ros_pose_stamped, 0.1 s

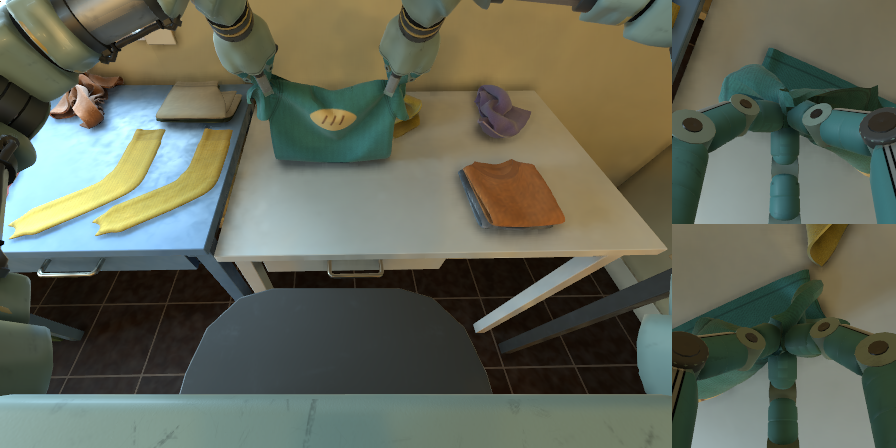R 636 -117 1017, 58 0 -82, -67 -58 -47, 2, tips 0 -10 143, 8 4 142, -7 3 142. L 635 144 1017, 57 0 -82, 67 -57 47, 1, tips 0 10 143, 7 -4 142, -7 -3 142. Base. Head 0 54. Camera 99 1 1284, 58 0 -82, 0 -100 0
right_pose: {position: {x: 0.6357, y: -0.1165, z: 1.0168}, orientation: {x: -0.846, y: 0.440, z: -0.268, w: 0.139}}
right_gripper: {position: 0.0021}
right_thumb: {thumb_x: 0.0000, thumb_y: -0.0101, thumb_z: 0.1434}
right_index: {index_x: 0.0080, index_y: 0.0041, index_z: 0.1417}
right_middle: {middle_x: -0.0074, middle_y: 0.0032, middle_z: 0.1420}
left_pose: {position: {x: 0.6346, y: 0.1442, z: 1.0173}, orientation: {x: 0.845, y: 0.443, z: 0.266, w: 0.140}}
left_gripper: {position: 0.0012}
left_thumb: {thumb_x: 0.0000, thumb_y: 0.0100, thumb_z: 0.1433}
left_index: {index_x: 0.0071, index_y: -0.0038, index_z: 0.1420}
left_middle: {middle_x: -0.0069, middle_y: -0.0032, middle_z: 0.1419}
base: {forward: 0.0000, left: 0.0000, turn_left: 0.000}
head: {pan: 0.000, tilt: 0.948}

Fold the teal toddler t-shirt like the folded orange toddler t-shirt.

right_pose: {position: {x: 0.6407, y: -0.1220, z: 1.0167}, orientation: {x: -0.846, y: 0.440, z: -0.269, w: 0.139}}
right_gripper: {position: 0.0273}
right_thumb: {thumb_x: 0.0000, thumb_y: 0.0146, thumb_z: 0.1258}
right_index: {index_x: -0.0202, index_y: -0.0118, index_z: 0.1162}
right_middle: {middle_x: 0.0227, middle_y: -0.0132, middle_z: 0.1140}
left_pose: {position: {x: 0.6405, y: 0.1387, z: 1.0171}, orientation: {x: 0.844, y: 0.443, z: 0.266, w: 0.141}}
left_gripper: {position: 0.0289}
left_thumb: {thumb_x: 0.0000, thumb_y: -0.0150, thumb_z: 0.1252}
left_index: {index_x: -0.0228, index_y: 0.0130, index_z: 0.1141}
left_middle: {middle_x: 0.0229, middle_y: 0.0135, middle_z: 0.1140}
base: {forward: -0.0039, left: 0.0030, turn_left: 0.000}
head: {pan: 0.001, tilt: 0.948}
